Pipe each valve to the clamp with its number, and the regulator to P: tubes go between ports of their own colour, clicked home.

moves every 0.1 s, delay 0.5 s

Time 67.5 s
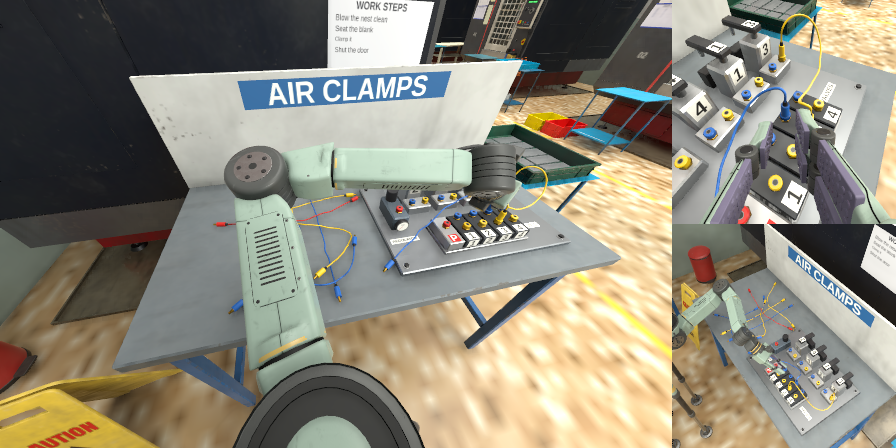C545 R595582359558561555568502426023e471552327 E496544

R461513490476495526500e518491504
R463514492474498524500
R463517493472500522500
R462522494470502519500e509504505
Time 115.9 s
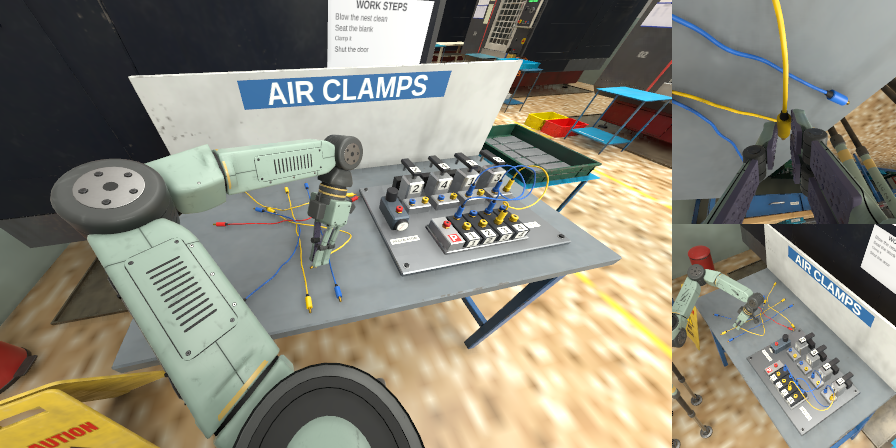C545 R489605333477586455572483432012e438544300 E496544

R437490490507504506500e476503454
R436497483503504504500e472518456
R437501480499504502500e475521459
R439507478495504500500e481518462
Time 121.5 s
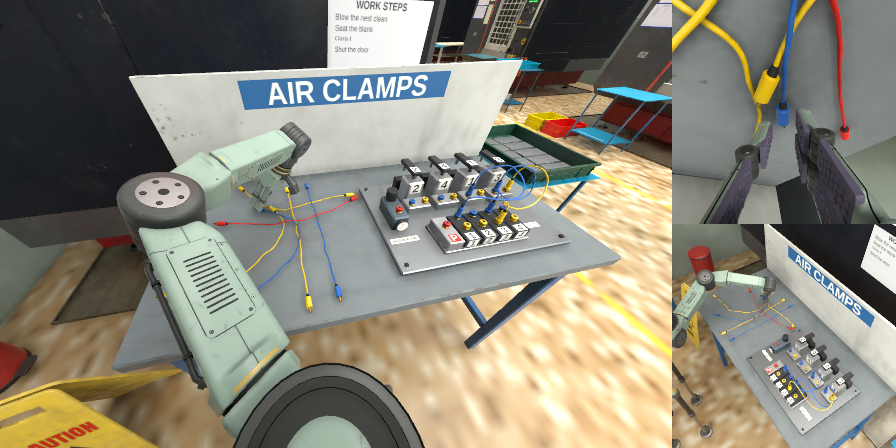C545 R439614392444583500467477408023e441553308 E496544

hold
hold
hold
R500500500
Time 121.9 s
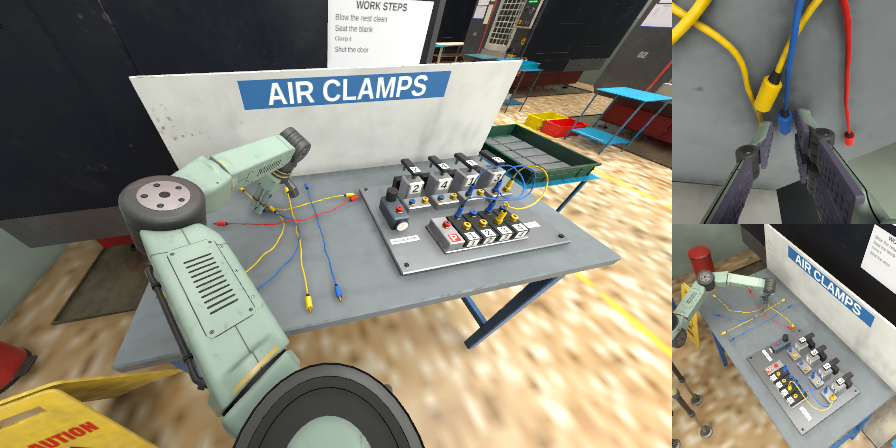C545 R438616392444583500467478408020e440555308 E496544

R500495500
R500490500
R500483500
R500480500
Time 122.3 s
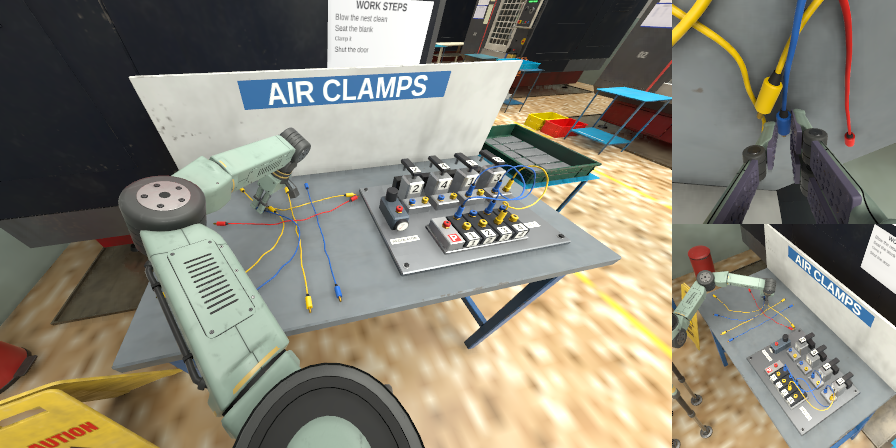C545 R438616392444583500467478408012e440555308 E496544

R500486500
hold
hold
R500500500
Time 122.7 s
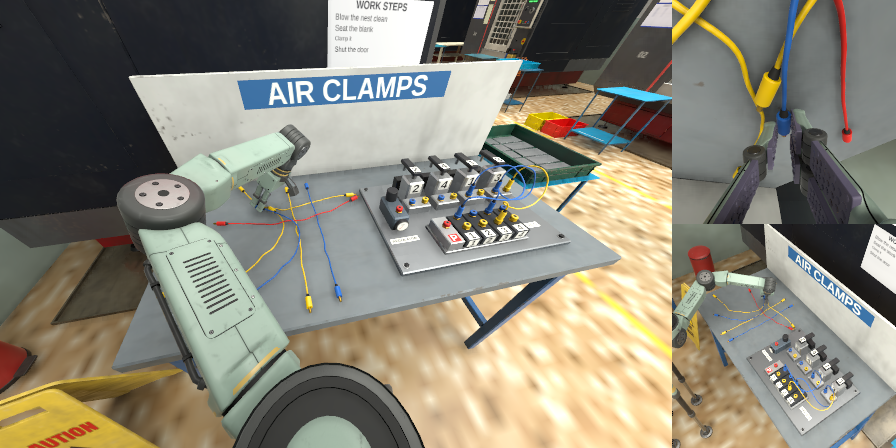C545 R438614392444583500467478408012e441554308 E496544

R500497499501500499500
R499484496503500493500
R499468491506501485500e480491475
R498451485510501477500
R497443479512501473500
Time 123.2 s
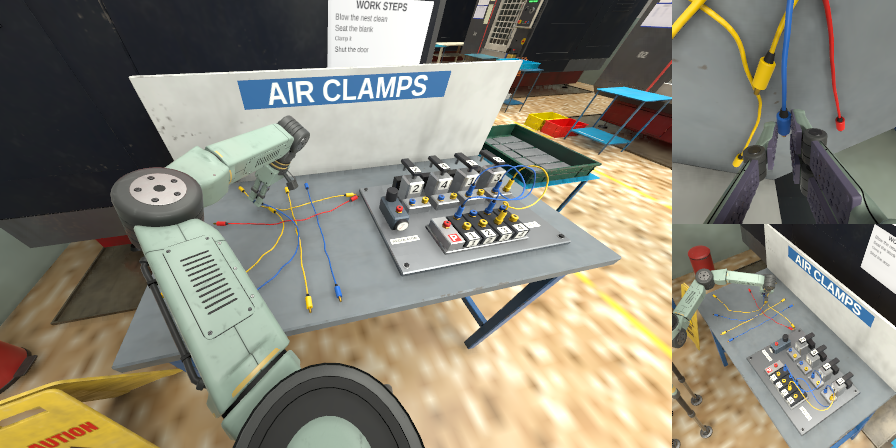C545 R438609392444583500467478408012e441551307 E496544

R497439474512501471500
R498439472512502470500
R498439468513502469500
R498442465513502469500
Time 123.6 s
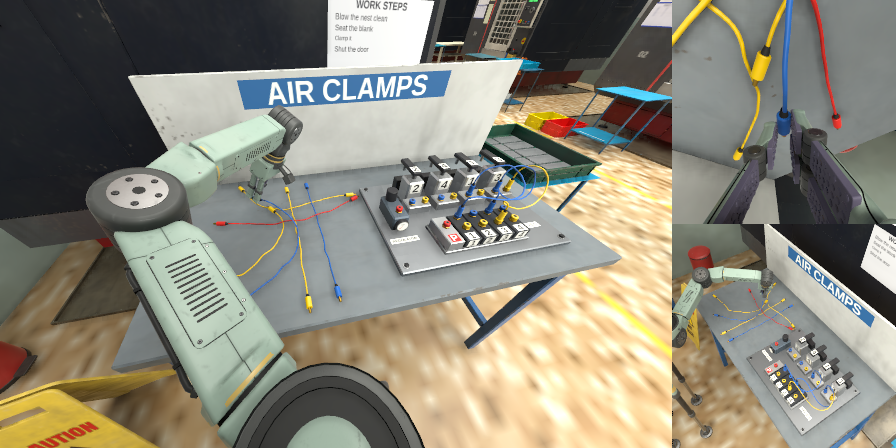C545 R438602390453588504465486408012e437549302 E496544

R498442463513502468500
R499442461513501467500
R501444459509498466500
R502444457505496466500
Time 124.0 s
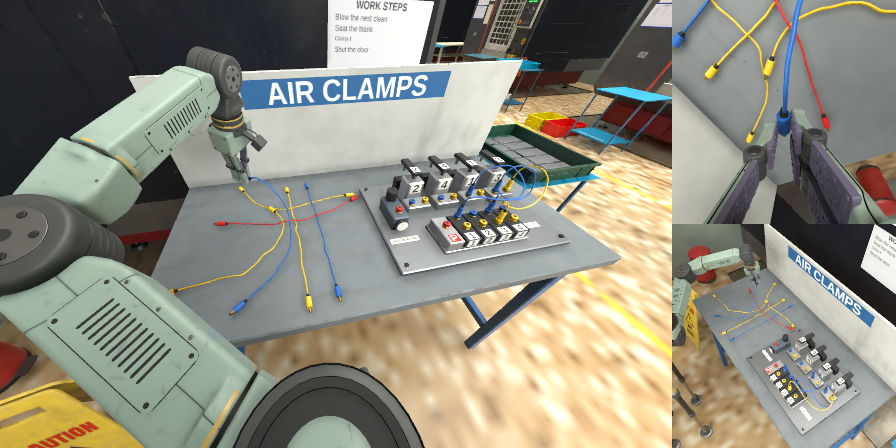C545 R437577380491597522464518409012e425545282 E496544

R504446456499492466500
R507450456493490467500
R515451457490489468500
R526456462489490472500
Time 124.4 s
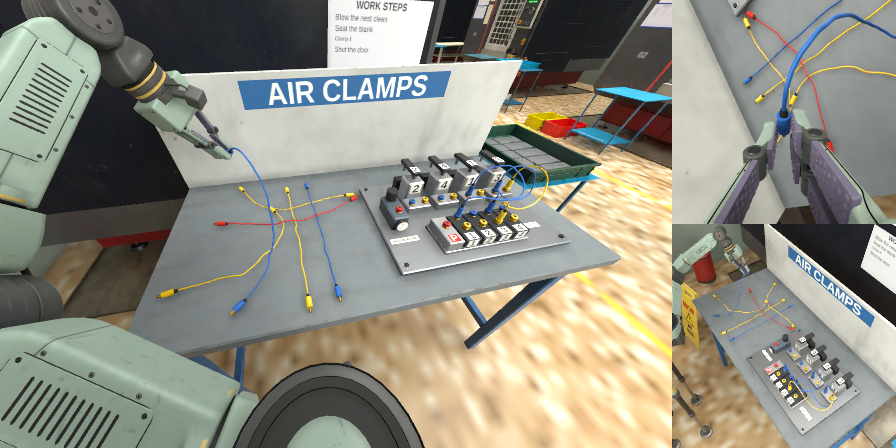C545 R437553365533585541477549416012e417552265 E496544

R543467477491492479500e500497476
R557479493494494486500
R565492508496496492500
R565499516498497495500
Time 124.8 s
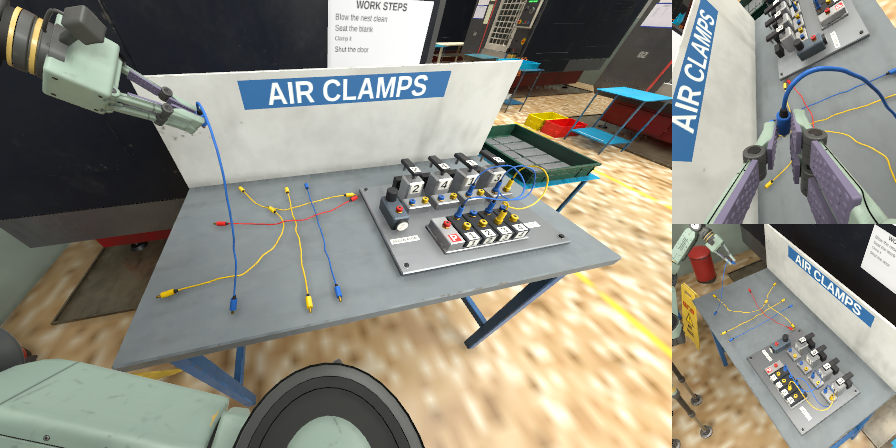C545 R439530346564560548513553416012e414556254 E496544

R567503520498498496500
R565504520498498497500e506483511
R567507521499497497500
R565510521499497498500
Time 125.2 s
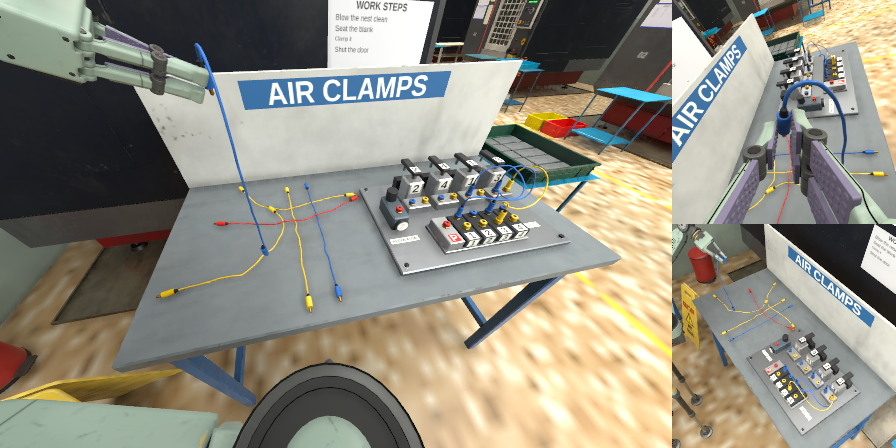C545 R455515336574545550538534414012e414554245 E496544

R561518521499497498500
R559526522499497498500
R557533522499497498500e508488522
R554538522499497498500e508494530
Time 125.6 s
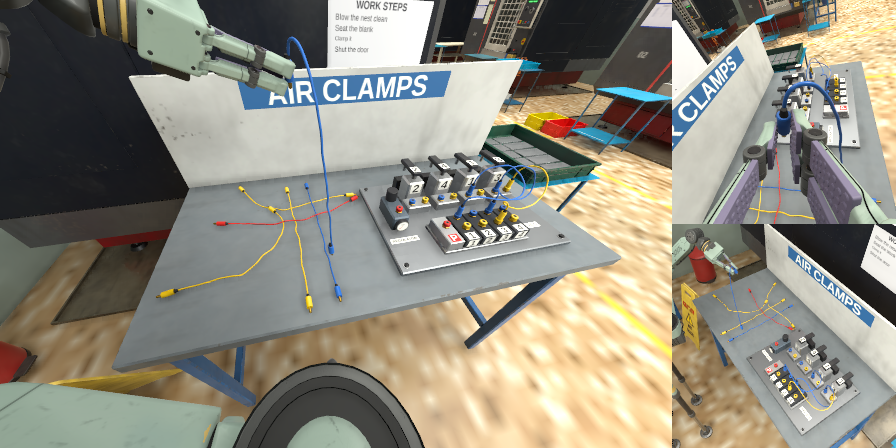C545 R483516344574543551543529414012e415549248 E496544

R552539523499497498500e508502540
R552539524499497498500e511507548
R553538525499497498500e515509553
R553538526500497499500e520510555
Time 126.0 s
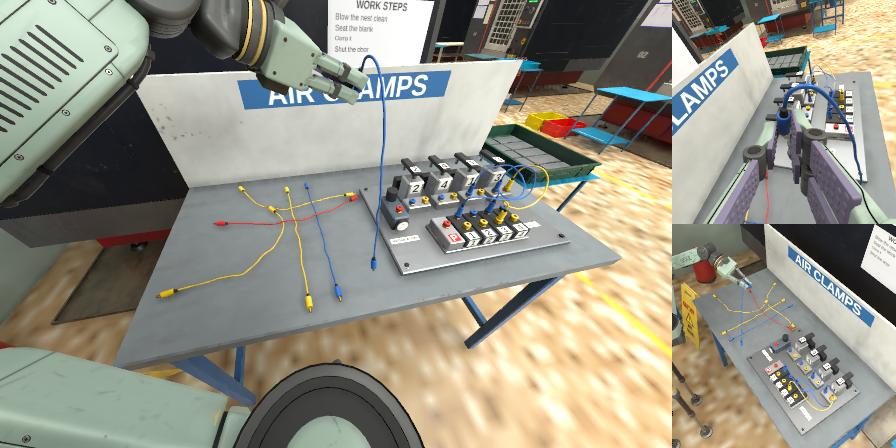C545 R509523353573542554547526416012e419541255 E496544

R552537527499497499500e525516559
R551536527498496498500e530514555
R552536528495496498500e536516556
R553536528493496499500e542512552
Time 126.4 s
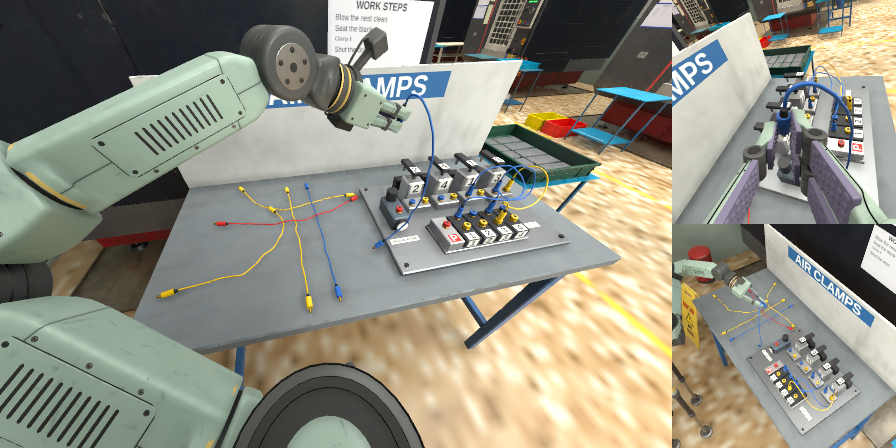C545 R531539363572541556551522417012e423541271 E496544

R552538529489495499500
R548540528488495499500
R536538521490496499500
R523536514493497500500
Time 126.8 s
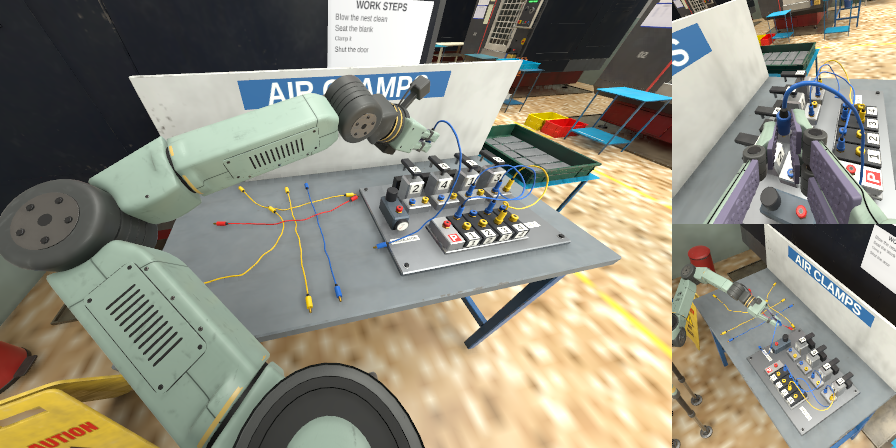C545 R553554374570541558555519419012e433546295 E496544

R513531508
R506523504
R502513501499500500500
hold
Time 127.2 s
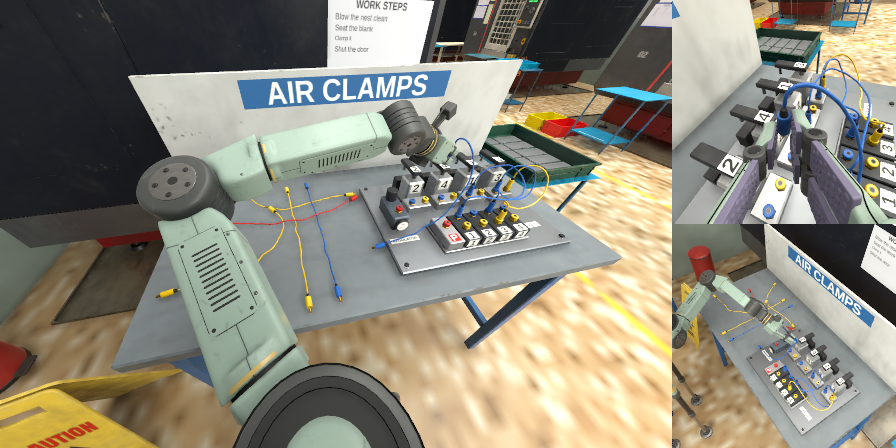C545 R574569386568548555561506421012e451550315 E496544

hold
hold
R500508499501500500500
R499517498502500499500
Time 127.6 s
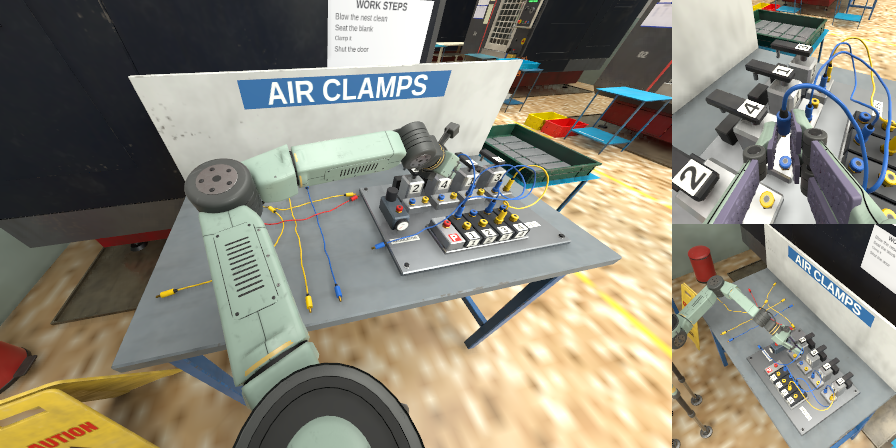C545 R581582390566552554563501422012e457555321 E496544

R498522497
R497522498
R499521499
R500521500
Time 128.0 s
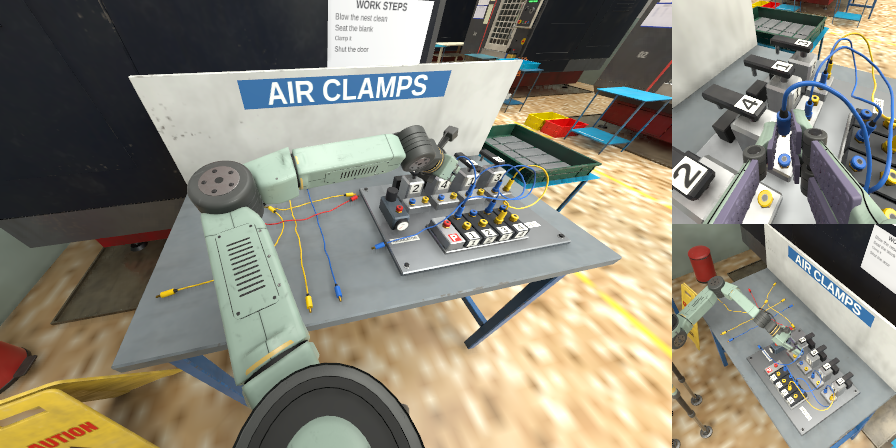C545 R581583390566552553563500422012e458556321 E496544

R501518501e501507502
R502513502e502504502
R503509502e504505503
R502507502
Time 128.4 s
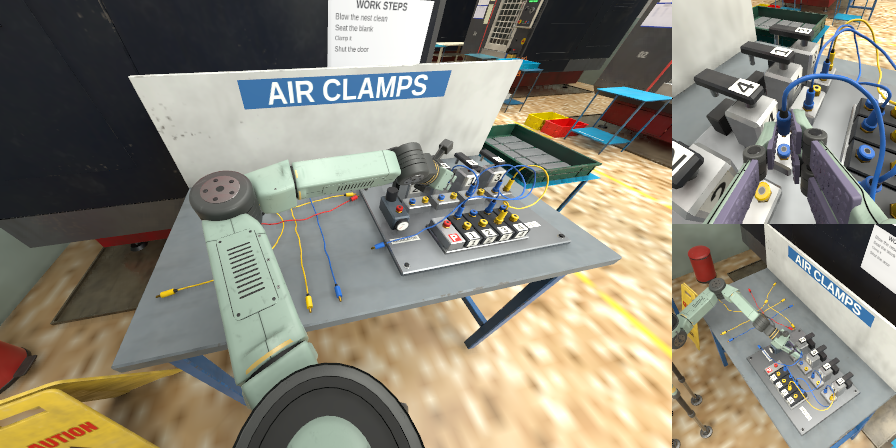C545 R580591389567551554563501422012e456561322 E496544

R501508501
R500511500499500501500
R500515500498500502500
R500518500497500503500
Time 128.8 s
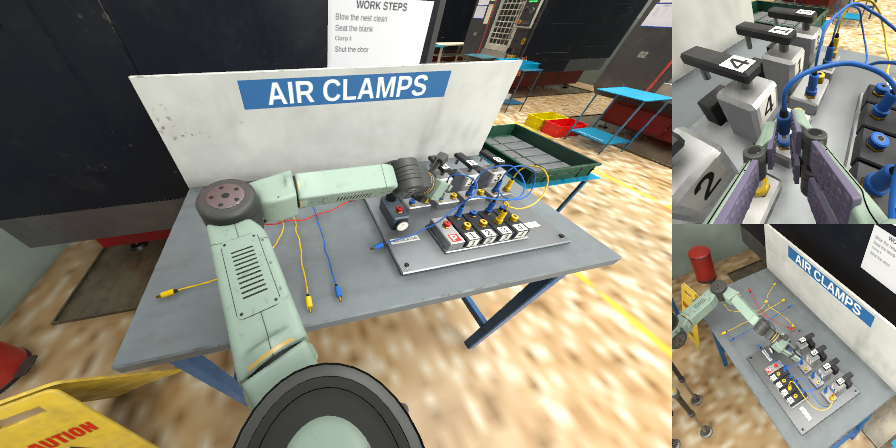C545 R581599390567551554563501422012e456566323 E496544

R500517500
R500515500
R500506500498500501500
R500498500499500500500
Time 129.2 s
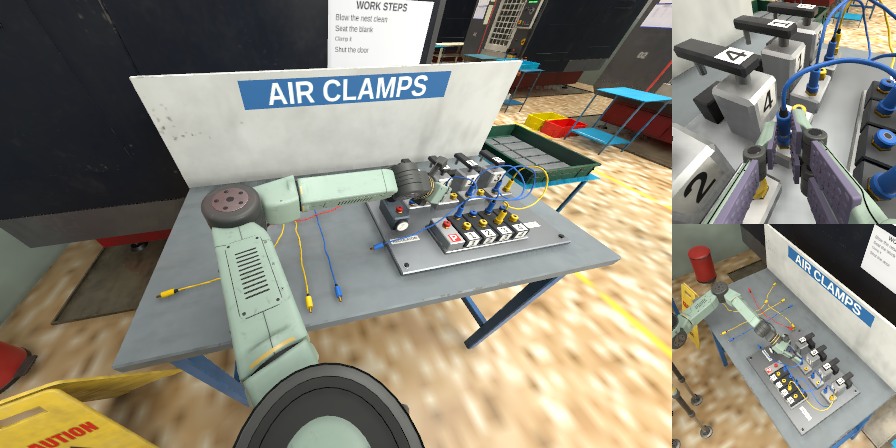C545 R581602390567550555563501422012e457568324 E496544

R500497500
hold
hold
R500500500500500500500
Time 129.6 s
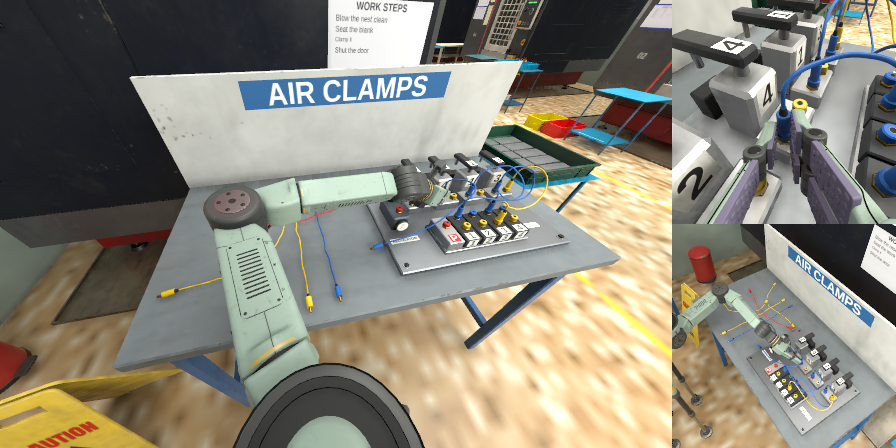C545 R581604391567551554563501422012e457569324 E496544

hold
hold
hold
hold
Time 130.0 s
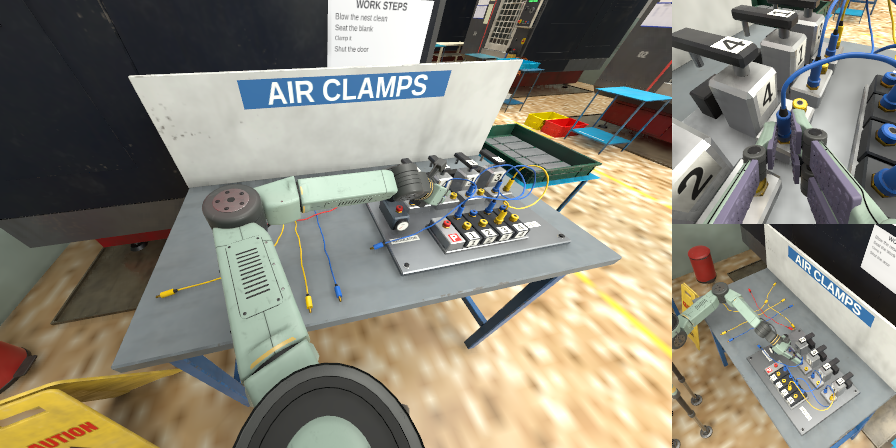C545 R581603390566552554563501422012e457568323 E496544

hold
hold
hold
R500500500500500500511
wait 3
R498498498
R490488492501500499500
R480477484
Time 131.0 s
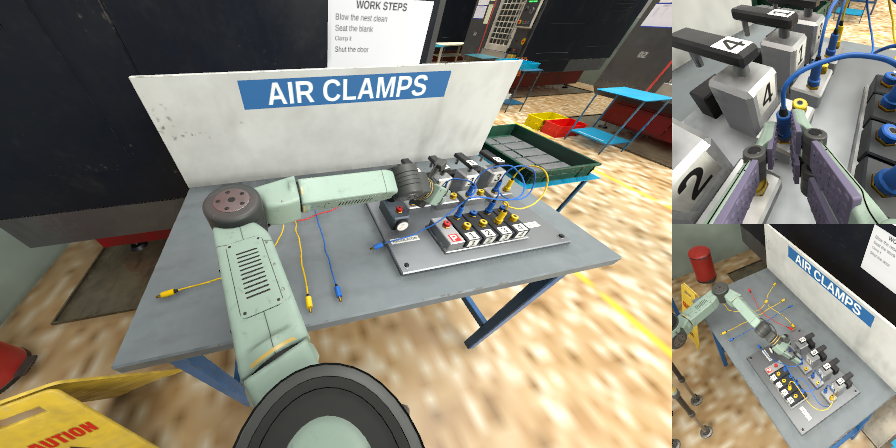C545 R581603390566552554563501422013e457568323 E496544

R471469477
R469468474
R473470478e475476474
R479472482
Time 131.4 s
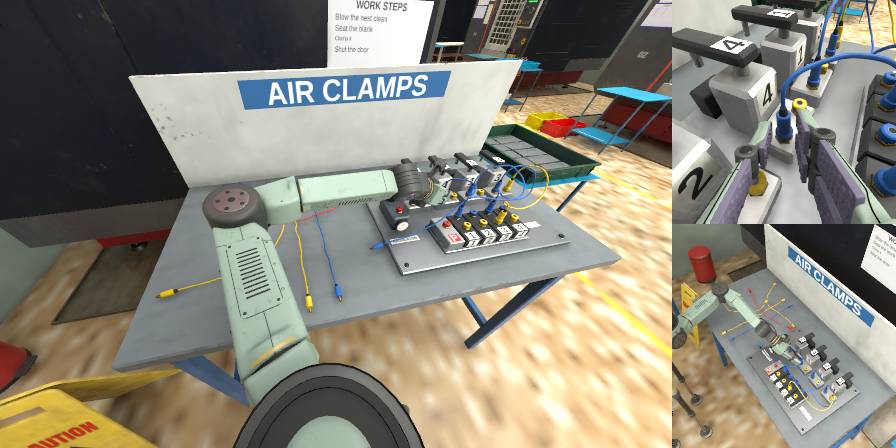C545 R581603390566552554563501422023e456568323 E496544

R480475484
R479477484499500501500
R478482483498499503500
R478486481497499506500
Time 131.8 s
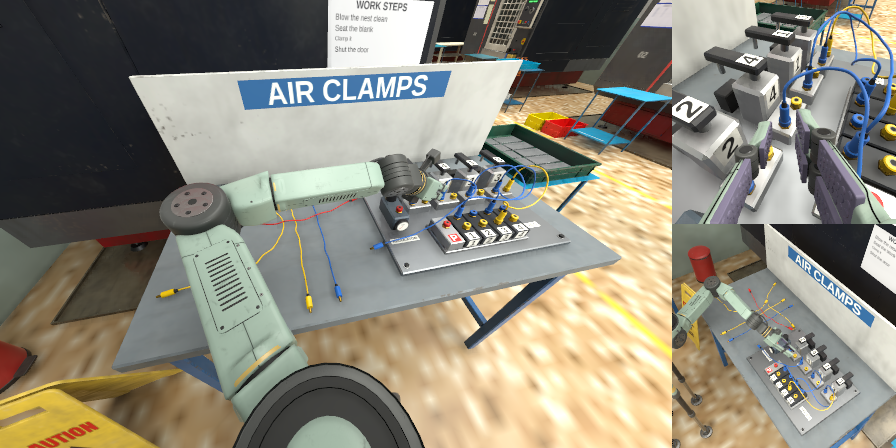C545 R570591381567551555563501422023e445562315 E496544

R479492483495497512500e497479486
R482497486493496516500e506485499
R486502489491497518500e513494511
R487505490489498520522e518491515
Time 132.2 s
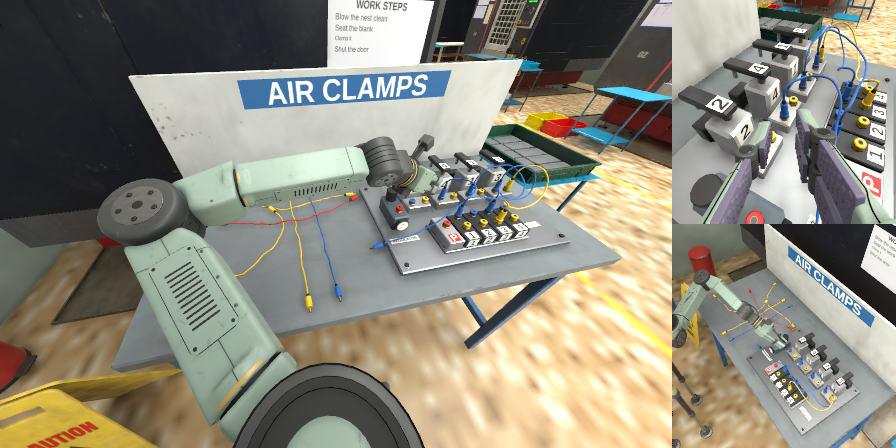C545 R561580374566551554563501422023e437554305 E496544

R489506491489499520500e522493519
R490506491488499520500e524500524
R490509492487500521500e528501526
R490511493485502522500e531501526
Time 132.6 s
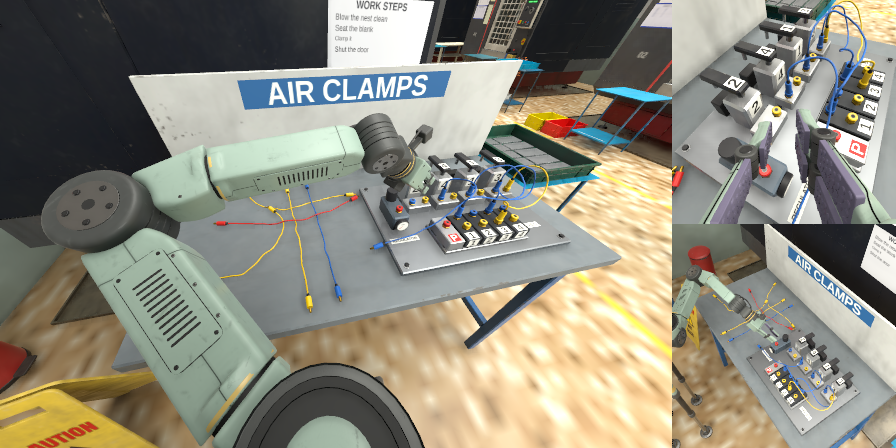C545 R552576367555564553566506425023e435547299 E496544

R490512493483504522500e534500525
R489515493480506523500e538496523
R488520492476508524500e541492520
R488523492474510523500e541494518
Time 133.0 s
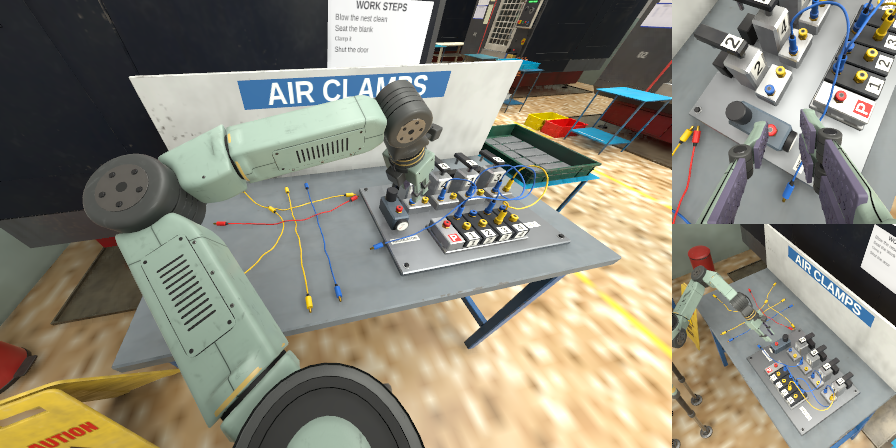C545 R547579362533584542565512425035e443546307 E496544

R490524494476510518500
R492524496479509514500
R495523498484507509500e523507512
R498519499489506506500e518499506
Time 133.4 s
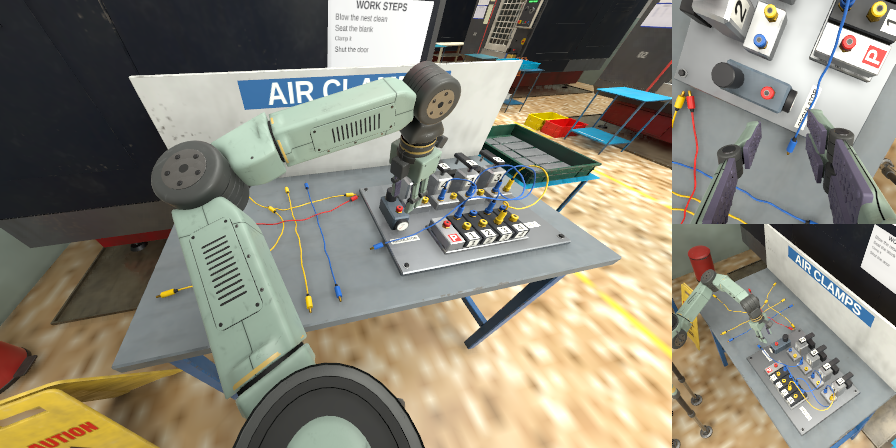C545 R542584359506598518556511418045e457545317 E496544

R499510500495503503500e510496502
hold
R500500500500500500500
hold
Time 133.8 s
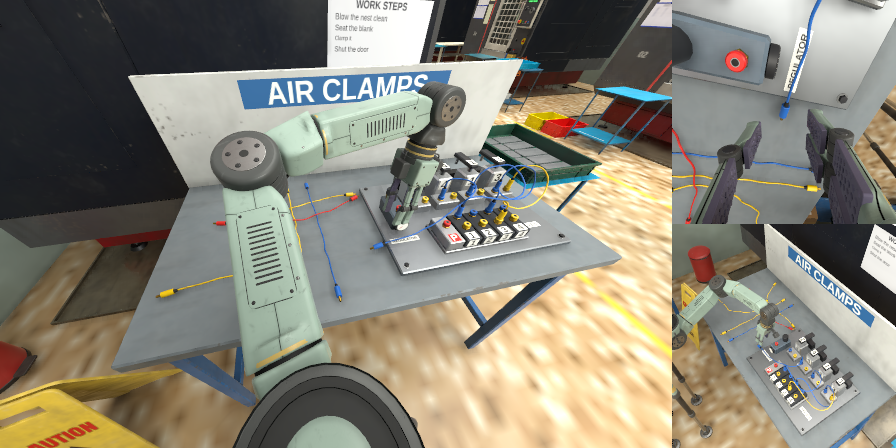C545 R538593356480597484543494410045e471546324 E496544

R499502499500501499479
R494509496498506498500
R489517494495511496500
R488523494494514494500e483513499
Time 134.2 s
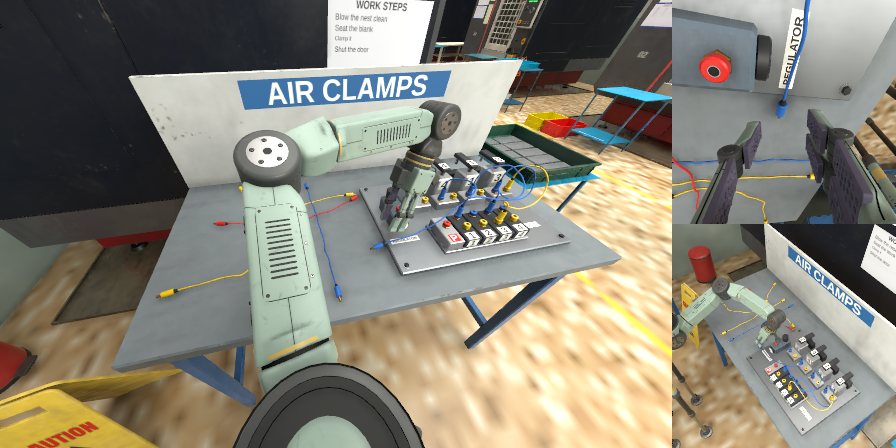C545 R537599356473593475538487409045e476546326 E496544

R490526495494514494500e486506497
R493524496496508496500e491504498
R496520497e495505500
R498515499
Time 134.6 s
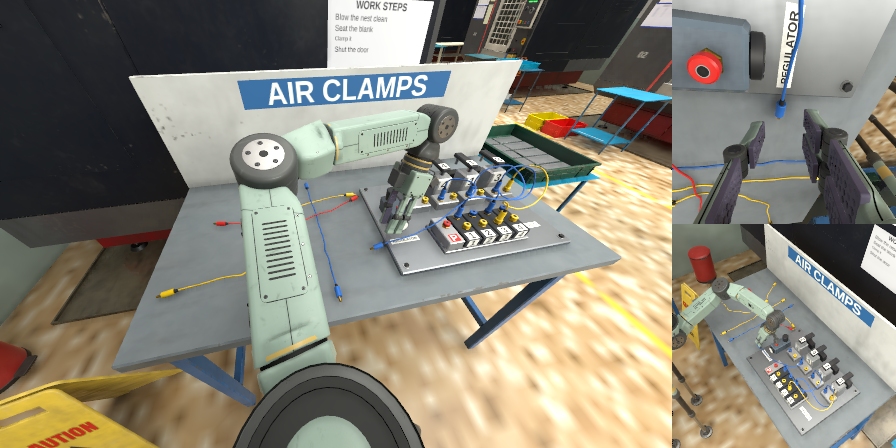C545 R536601355474593475532484407034e474547326 E496544

R499511499
R500506499
R500503500500500500476
hold
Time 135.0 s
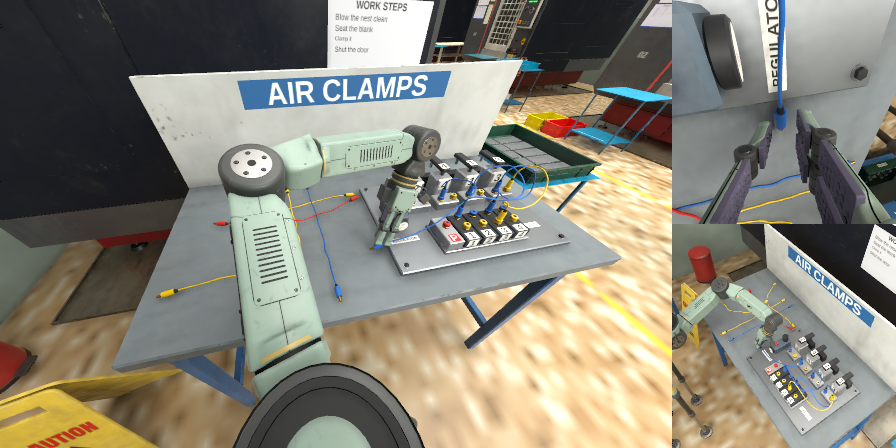C545 R532612353476593472517475405024e468551325 E496544

hold
hold
hold
hold
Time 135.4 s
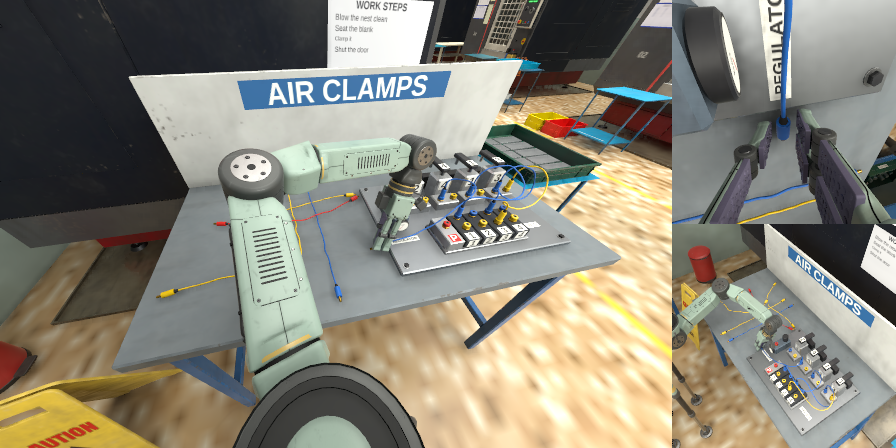C545 R532616352476593472517475405024e467553325 E496544

hold
hold
R500499500
R500495500
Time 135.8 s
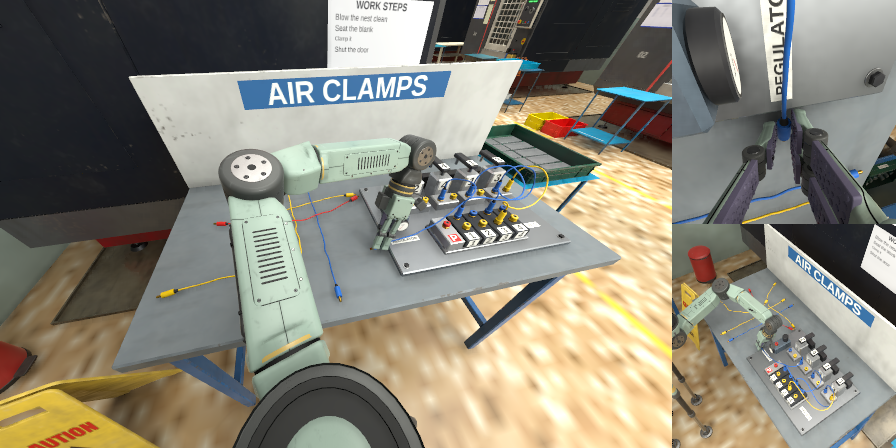C545 R532616353476593472517475405013e468553325 E496544

R500489500
R500483500
R500481500
R500488500
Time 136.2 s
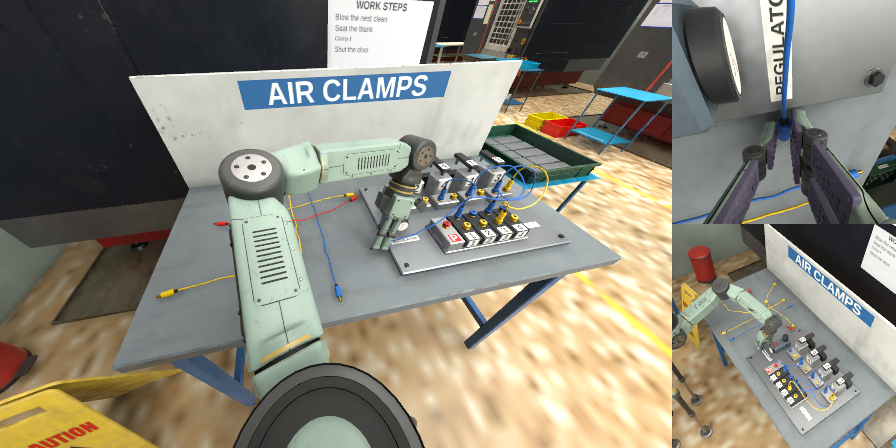C545 R532616353476593472517475405012e468553325 E496544

R500496500
hold
hold
R505485499504497497500
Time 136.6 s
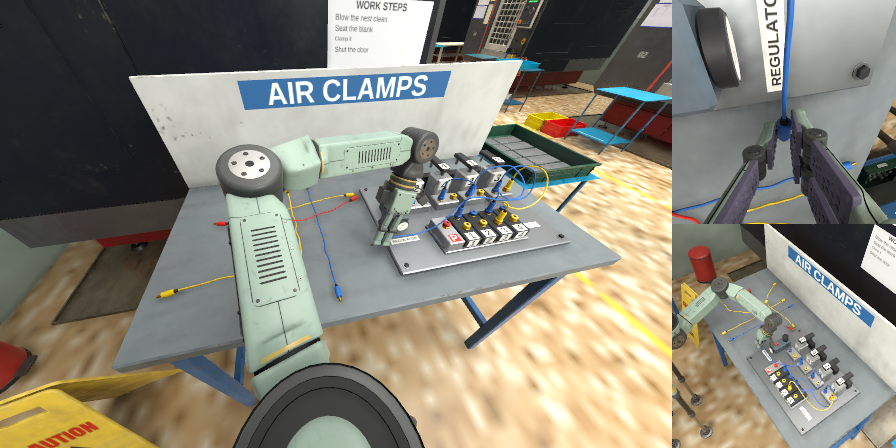C545 R532611353476593472517475405012e468551325 E496544

R510468499508492493500
R516452500512488489500
R521445501514485487500
R527443502515484486500e491486488
R532444503516484485500e496492493
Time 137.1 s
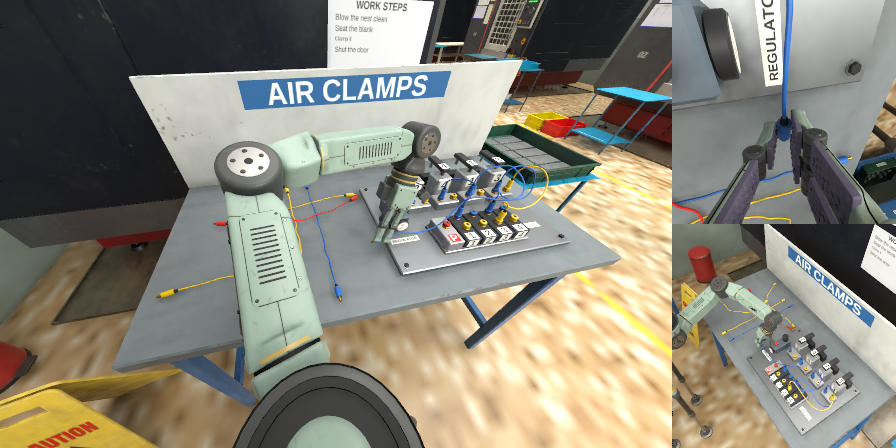C545 R532609353476593472517475405012e468550324 E496544

R537449506516484485500e504498501
R542454507515483486500e514502508
R549459509515478488500e526498511
R554466510514474490500e538494512
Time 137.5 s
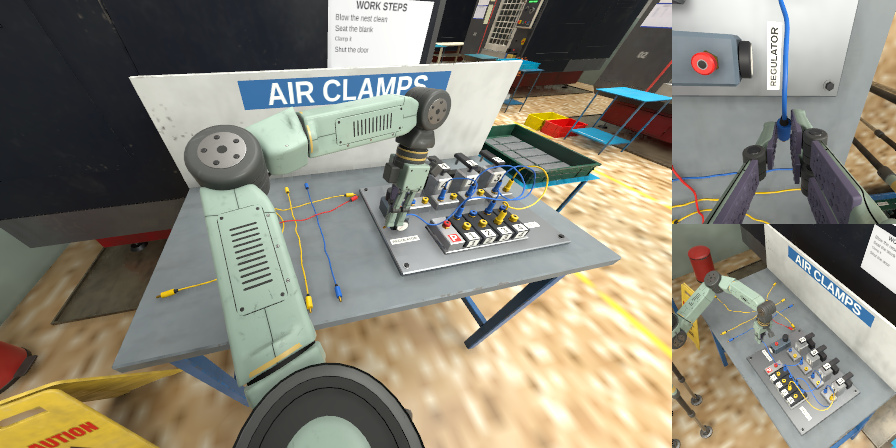C545 R538591353493599485529488405012e464540318 E496544

R557473510512473492500e548494513
R560480511512471492500e556496512
R562487513512471492500e561495508
R561494514512471492500e565501506
